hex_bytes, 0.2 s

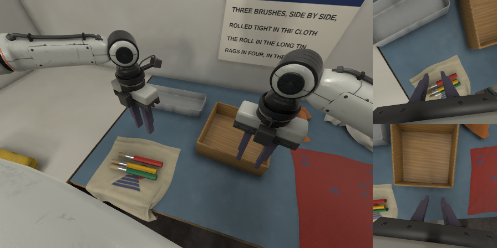R 170 400 232, 0 100 0, 87 0 -49, 39. L -139 419 367, 0 100 0, 83 0 -55, 39. Base. Head 25 48. Camera 527, 0 74 67, 100 0 0

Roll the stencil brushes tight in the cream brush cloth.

8047FB800800800800B29800800800800800800B17800800967800800
